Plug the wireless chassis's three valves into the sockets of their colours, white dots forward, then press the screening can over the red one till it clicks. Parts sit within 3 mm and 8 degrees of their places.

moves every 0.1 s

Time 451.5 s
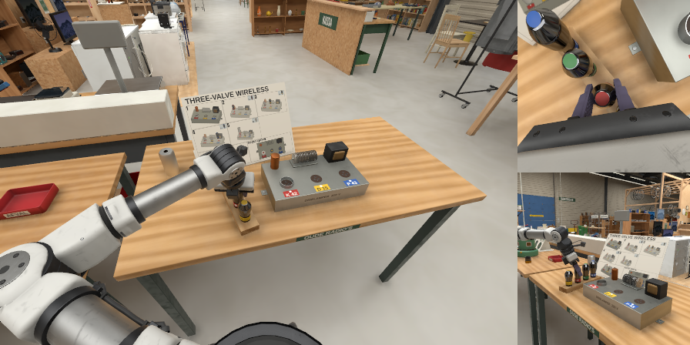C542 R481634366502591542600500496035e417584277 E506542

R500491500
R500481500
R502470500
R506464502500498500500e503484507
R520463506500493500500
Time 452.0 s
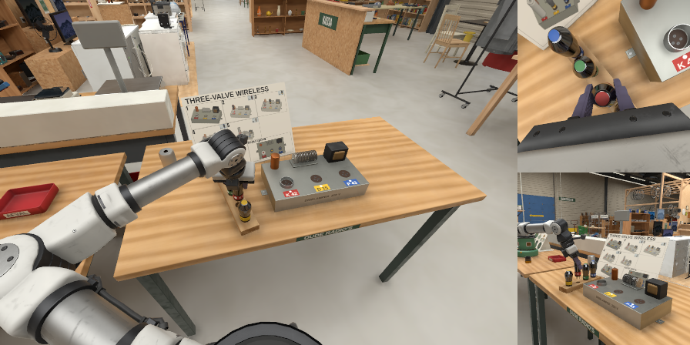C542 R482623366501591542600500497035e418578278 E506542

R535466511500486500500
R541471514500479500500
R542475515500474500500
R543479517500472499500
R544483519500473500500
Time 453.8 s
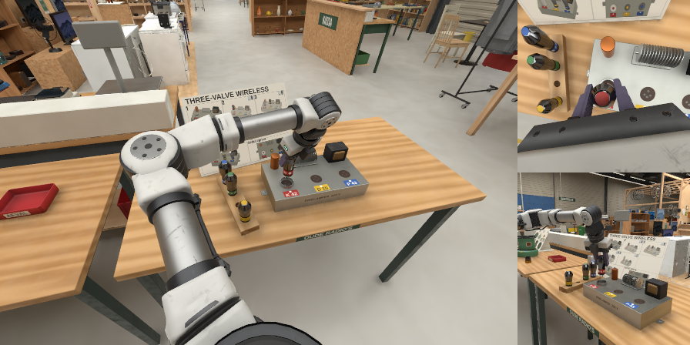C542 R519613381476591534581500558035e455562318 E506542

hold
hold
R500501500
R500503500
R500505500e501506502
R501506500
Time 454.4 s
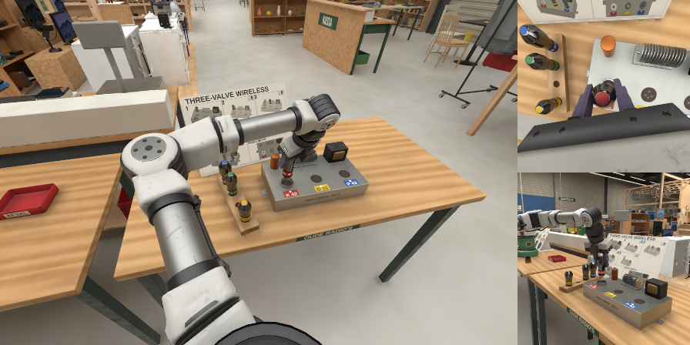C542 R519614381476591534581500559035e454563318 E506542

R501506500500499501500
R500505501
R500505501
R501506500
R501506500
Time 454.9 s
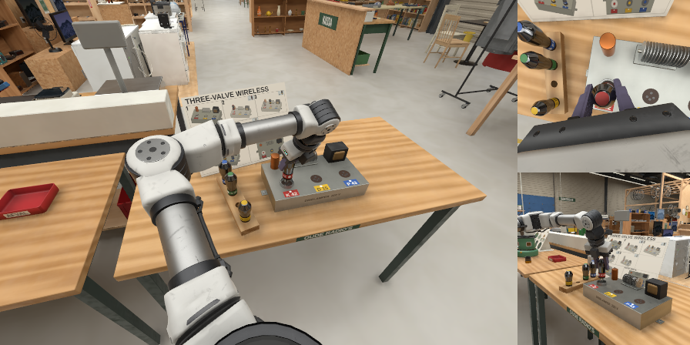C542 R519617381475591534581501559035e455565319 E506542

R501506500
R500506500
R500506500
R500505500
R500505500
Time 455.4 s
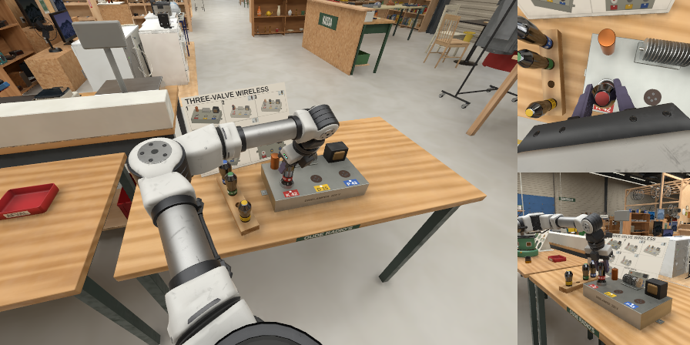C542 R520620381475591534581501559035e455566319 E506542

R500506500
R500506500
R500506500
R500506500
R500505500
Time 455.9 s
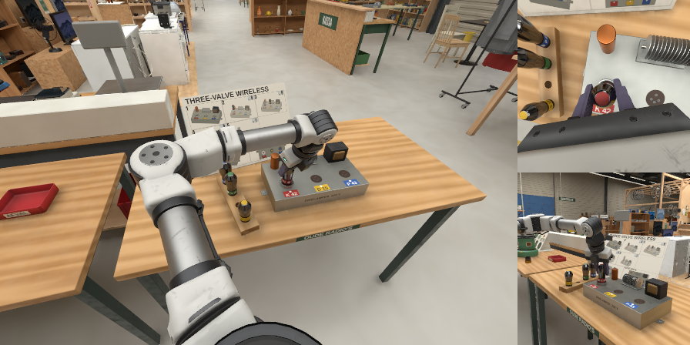C542 R519623382475591534581501559035e455568319 E506542

R500505500
R500506500
R500506500
R500507500
R500509500
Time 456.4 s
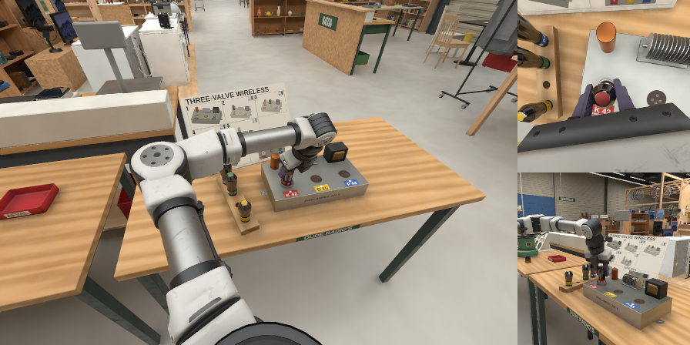C542 R520625382475591534581500559035e455569320 E506542

R500512500
R500514500
R500516500
R500518500
R500502501500500500500
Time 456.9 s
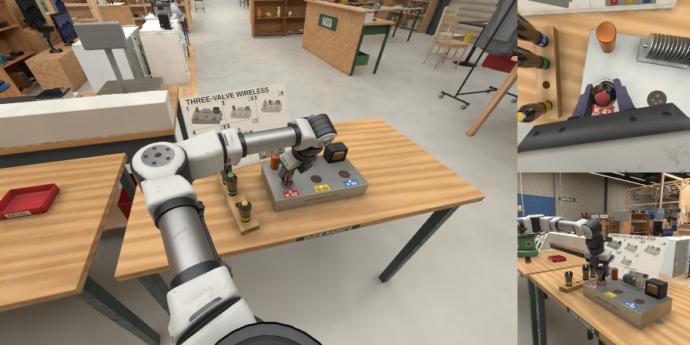C541 R520625382475590534581500559035e455569320 E506542

hold
hold
R500502500500500500500
hold
hold
R500500500
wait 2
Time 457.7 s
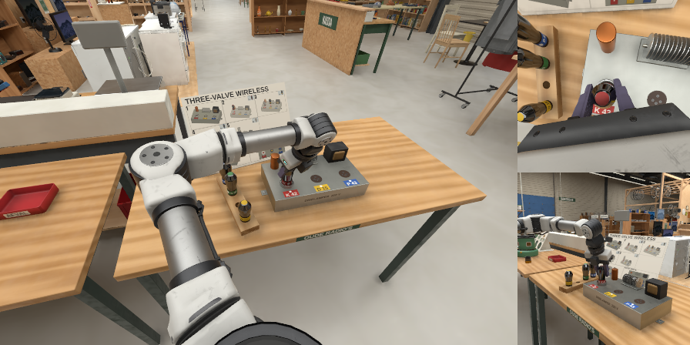C542 R519625382475591534580500559035e455568319 E506542

hold
R500500500500500500525
hold
hold
hold
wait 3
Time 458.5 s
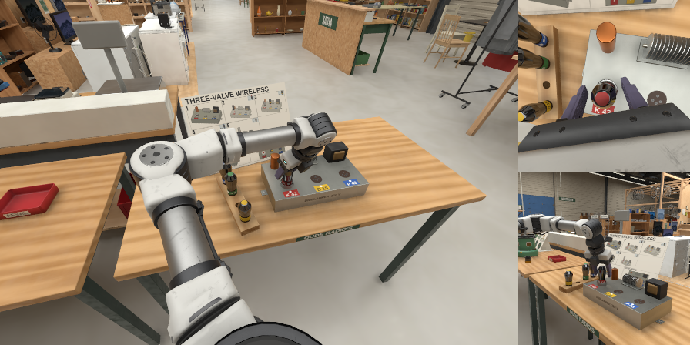C542 R519625382475591534581500559060e455568319 E506542

hold
hold
hold
R501501500
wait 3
R502491496500500500504
R505481491
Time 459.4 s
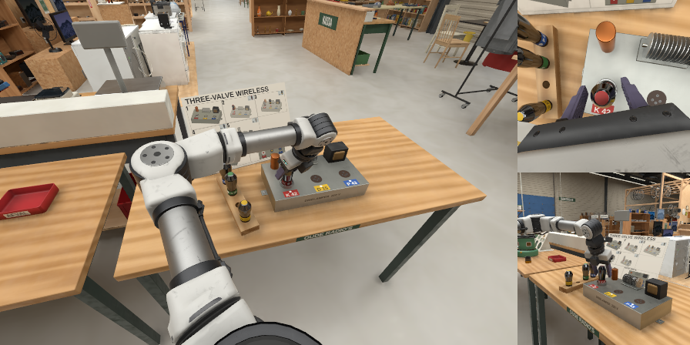C542 R520624381475591534581500559060e455567319 E506542

R505468485500502498500
R501461480499504496500
R485468474497510490500
R471479470494515486500e446515462
R464487467488516488500e451519462
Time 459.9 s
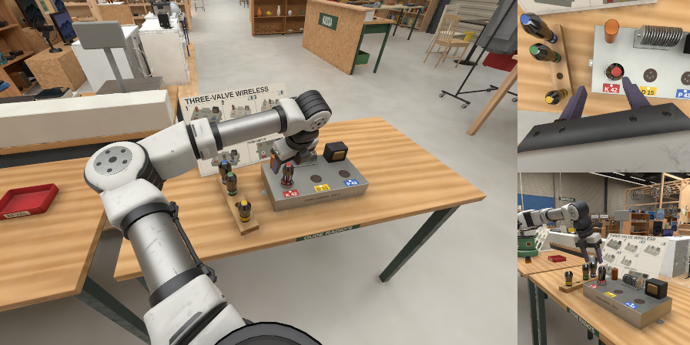C542 R516608370491594533587492548064e442564309 E506542

R464491466483514493500
R460498467483510498500
R453505470484506500500e474499468
R453514474486503501500e477493467
R460521479489502501500
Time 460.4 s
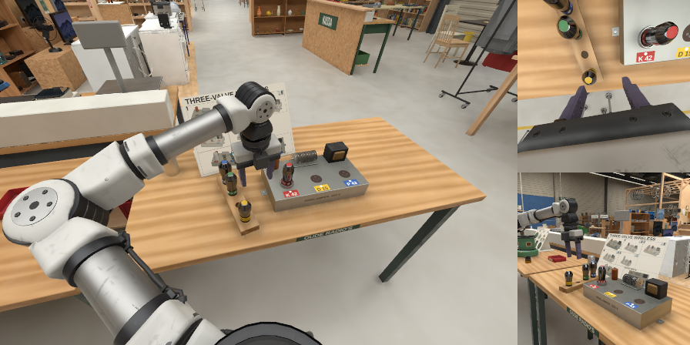C542 R494609353500600507594497535064e427567292 E506542

R475524487493502501500
R489523494496501500500
R497514498
hold
hold
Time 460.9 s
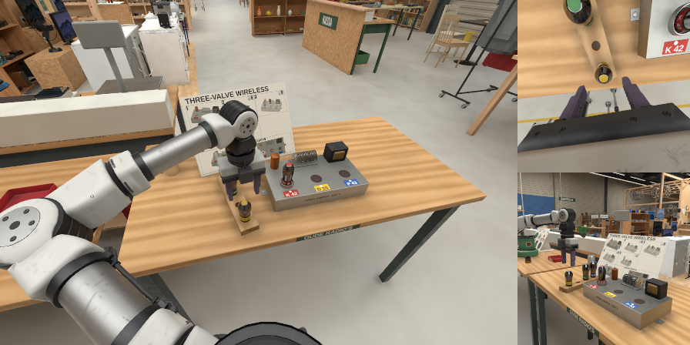C542 R487617349500600500594500534064e423570287 E506542

hold
R500508501
R500517501
R500526501
R500531501
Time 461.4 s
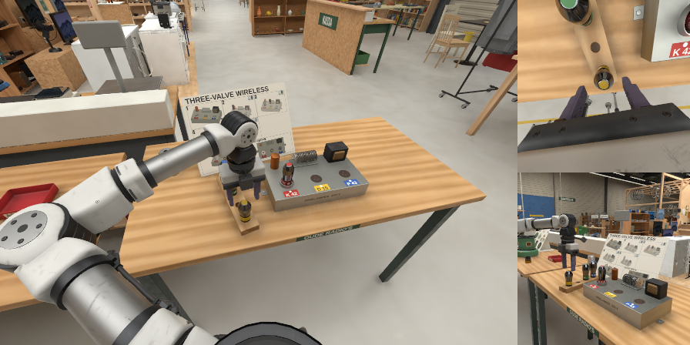C542 R487625350500600500594500534064e423573287 E506542

R500533501
R500530500
R500523500
R500516500
R500509500
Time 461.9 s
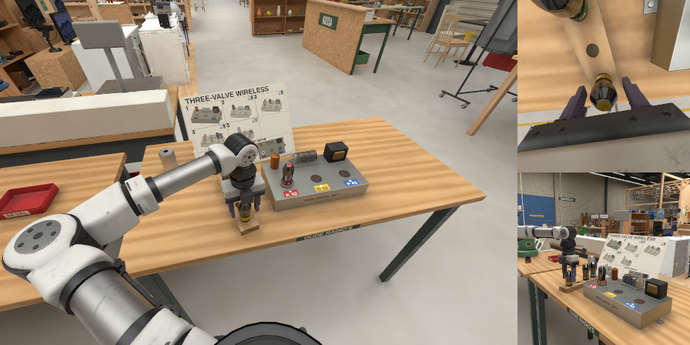C542 R487638350500600500594500534064e422580287 E506542

hold
hold
hold
R500500500500500501460
R500500500500500501460
R500500500500500500460
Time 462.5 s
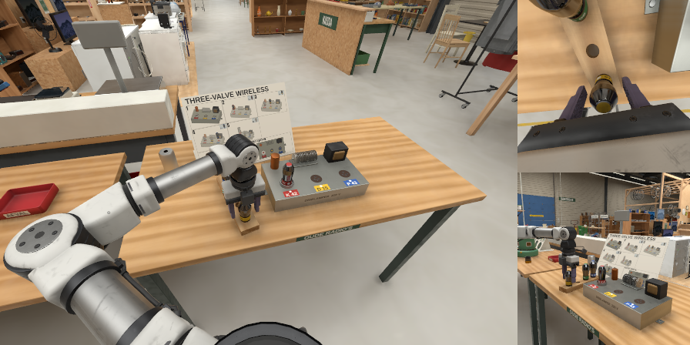C542 R487638350499600500594501534064e422580288 E506542

hold
hold
R500500500500500500460
R500500500500500500490
R500500500500500500490
R500500500500500500490
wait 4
R500491500
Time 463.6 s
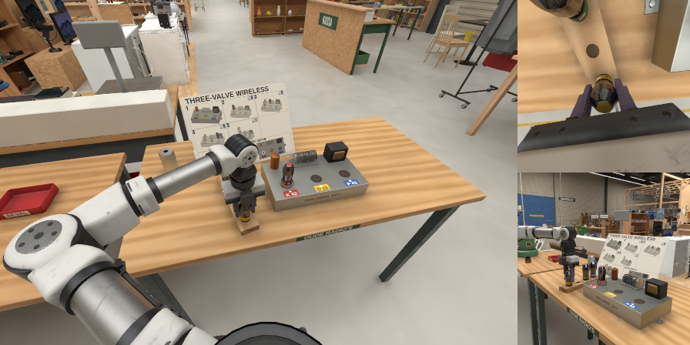C542 R487638350500600500594500534039e422580287 E506542

R500481500
R502470501501498500500
R507464502502495499500
R519463507505487496500
R530467512508479494500
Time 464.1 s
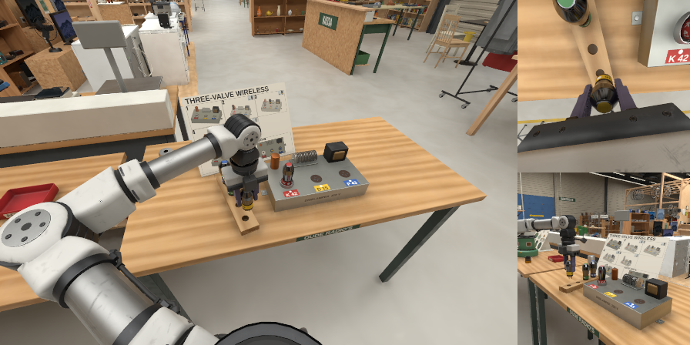C542 R491623351502600504590497542039e423573289 E506542

R536476515510474493500
R536484515510472494500
R534488514508471495500
R532489512506471495500
R530491510504470495500
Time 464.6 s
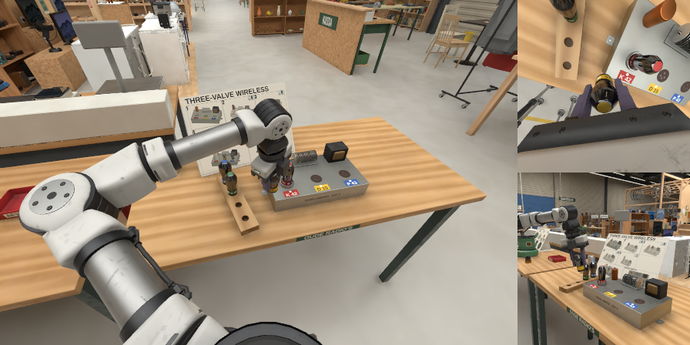C542 R509614359504598521558480579039e431566298 E506542

R527492509502470494500e519493520
R525493508500470493500
R524494507499470492500
R522494506498470491500
R521494506498470491500
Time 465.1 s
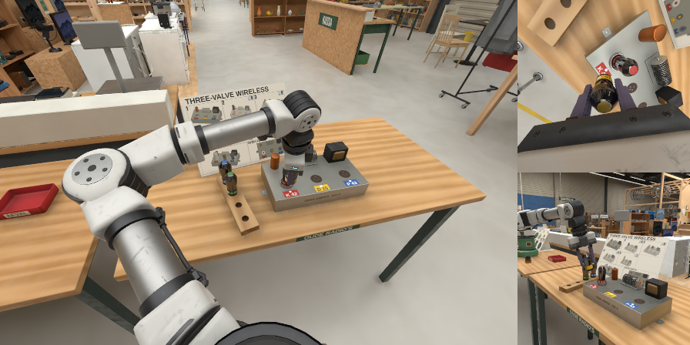C542 R522610363504597523505476597039e440563307 E506542

R521494508499470492500
R521495510499470494500
R519496512499470495500
R518497513498470496500
R518497515497470496500
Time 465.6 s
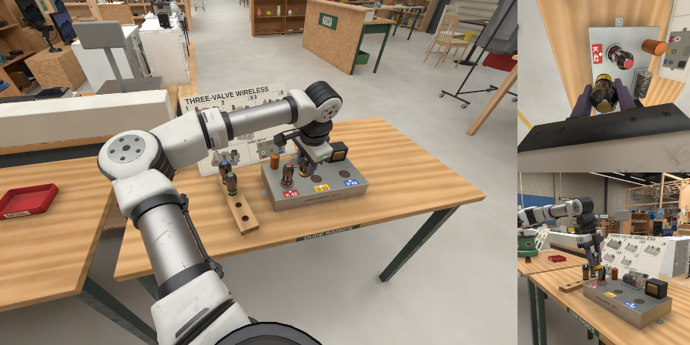C542 R532608369502597523451481585039e451559315 E506542

R518497516496470497500
R517498517495470498500
R516499518494471498500
R516501519492471498500
R516503520492471497500
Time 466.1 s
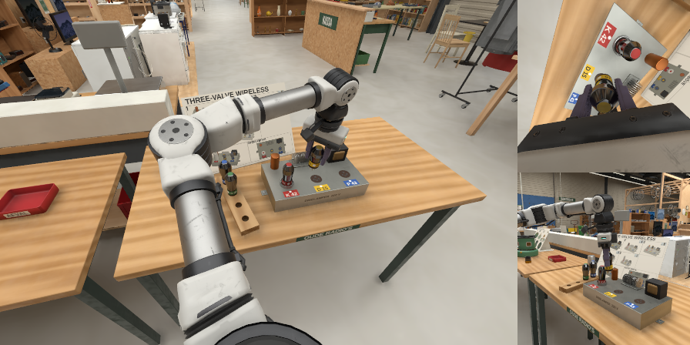C542 R541607378496599511413491549039e468557323 E506542

R517507520493472496500
R515512518494475496500
R511518513496482497500
R506520507498490498500
R502513503499496499500
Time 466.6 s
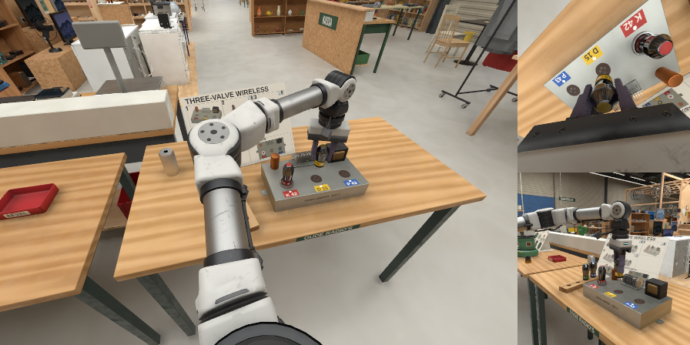C542 R548614386500600501401500513039e479562328 E506542

hold
hold
R500500499500500500500
R500500500
hold
R500502500
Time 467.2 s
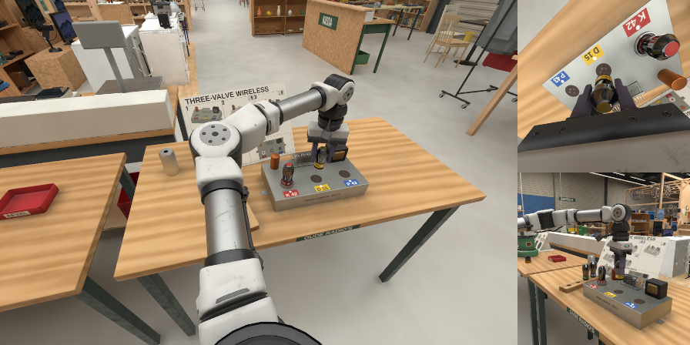C542 R548616386500600500401500512039e479563328 E506542

R500504499
R500506499
R500506500
R500506500
R500506499
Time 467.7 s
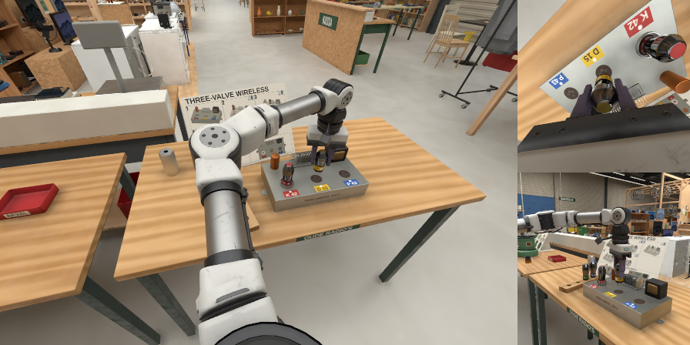C542 R548619386500600500401500512039e479564328 E506542

R500506499
R500506500
R500506500
R500505499
R500505499
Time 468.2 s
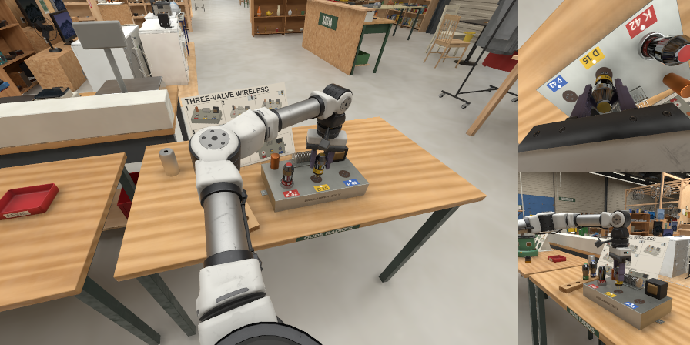C542 R548622385500600500401500512039e478566328 E506542

R500506500500499500500
R500506500
R500505500
R500505500
R500506500
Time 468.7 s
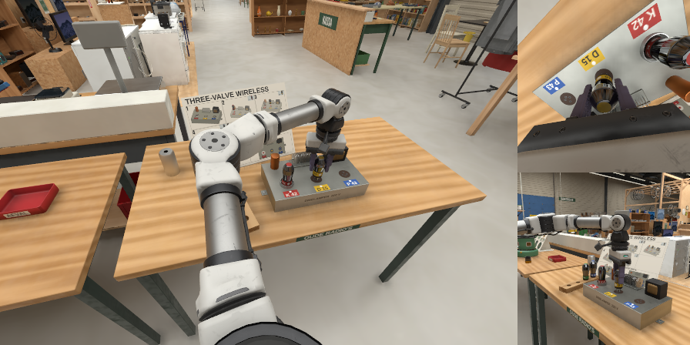C542 R548625385500600500401500511039e478567329 E506542

R500506500
R500506500e500506501
R500506500e500506501
R500506500e500505501
R500505500
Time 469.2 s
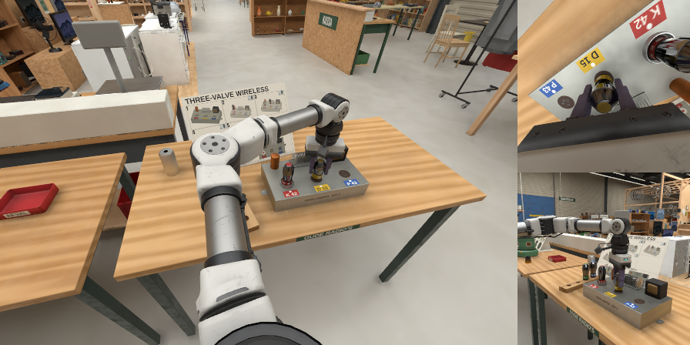C542 R548628385500600500401500511039e478570329 E506542

R500505500
R500506500
R500506500
R500509500
R500511500
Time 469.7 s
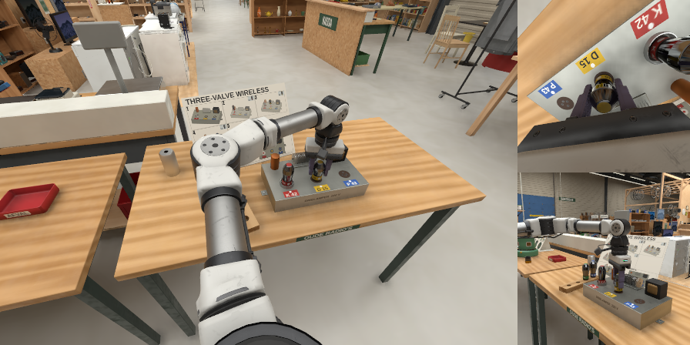C541 R548629386500600500401500511039e478571330 E506542

R500513500
R500516500
R500518500
R500520500
R500502501
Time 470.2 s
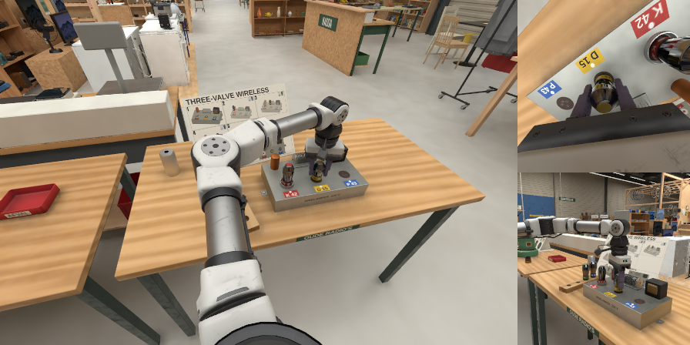C541 R548629386500600501401500511039e478571330 E506542

R500502500
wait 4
R500500500
hold
hold
hold
R500500500500500500525
hold
